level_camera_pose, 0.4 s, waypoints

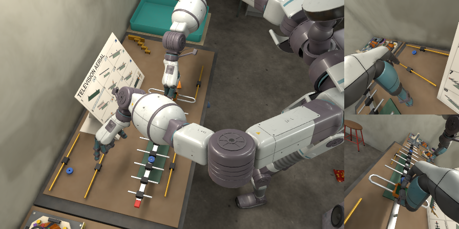R 46 1013 870, 6 100 -5, -28 -3 -96, 0, tips 24 45 133, 27 72 135, 9 55 83. L -204 991 565, 0 100 0, 68 0 73, 84, tips 22 13 152, 22 -129 153, 9 -54 93. Base. Camera 1119, 4 80 59, 100 -5 0
R511753467506600495472497404000t500500500i500500500m500500500 L449748391500600500568500573084t500500500i500500500m500500500 B500500500

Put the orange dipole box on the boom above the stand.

R511752467507600496472498404000t500499500i500501500 L441743389500600500567500574057t500481501i500521502
